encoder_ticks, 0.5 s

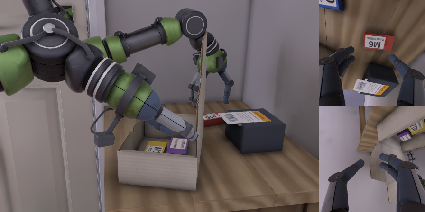R joints -28 -29 134 -44 -62 -67, 440 -104 164, 68 39 -62, -50 87 0, 34, tips 0 -26 146, 12 25 147, -12 25 147. L joints 8 11 96 -4 -67 -167, 597 293 78, 3 -7 -100, 94 33 0, 80, tips 0 49 146, 12 -48 147, -12 -48 147. Torso joints 593. Base. Camera 361 -601 377, 9 94 -33, 100 -9 0
1734,1724,3575,1542,1347,1289,34,0,-26,146,12,25,147,-12,25,147,2143,2176,3145,2002,1281,144,80,0,49,146,12,-48,147,-12,-48,147,593,0,0,2048

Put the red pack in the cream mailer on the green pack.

1734,1724,3575,1542,1347,1289,34,0,-27,146,12,25,146,-12,24,146,2126,2201,3100,1931,1285,140,101,0,60,145,12,-58,147,-12,-58,147,593,0,0,2048
